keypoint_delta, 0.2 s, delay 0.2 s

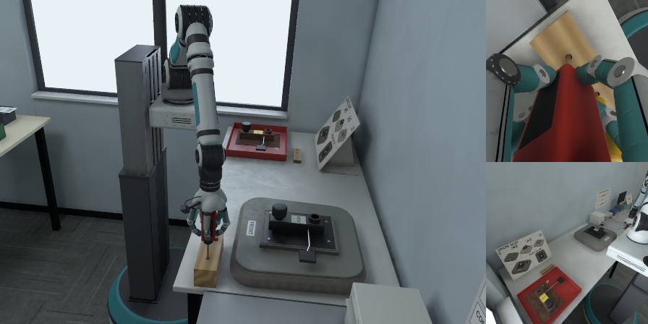R -63 773 1049, 0 100 -4, 8 4 100, 36, tips 0 -30 145, 27 -10 146, 13 20 144, -8 23 144, -24 -4 144. Base. Camera 948, 2 45 89, 100 -5 0

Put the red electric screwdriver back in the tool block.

R500503500501501514498500485t501530482i458511469m482468474r519468472l536510472 B500500500
